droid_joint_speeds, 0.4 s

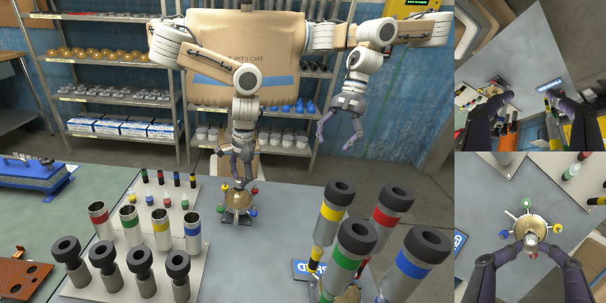R joints 95 -8 -109 77 -71 8 -30, 373 -27 887, -1 0 -100, -90 -44 1, 21, tips 0 -18 145, 0 19 146. L joints 109 56 -98 138 -72 -3 42, 343 250 1000, 27 -22 -94, 65 76 0, 54, tips 0 36 146, 0 -35 147. Torso joints 528. Base. Camera 950 -104 1357, -84 5 -54, 4 100 3

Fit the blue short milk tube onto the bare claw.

[0.03, 0.00, -0.05, 0.02, 0.06, 0.04, 2.00, 0.95, 0.000, 0.000, 0.000, 0.000, 0.000, 0.000, 0.00, 0.00, 0.00, 0.00, 0.00, 0.00, 0.00, 0.57, 0.000, 0.000, 0.000, 0.000, 0.000, 0.000, 0.001, 0.000, 0.000, 0.000]
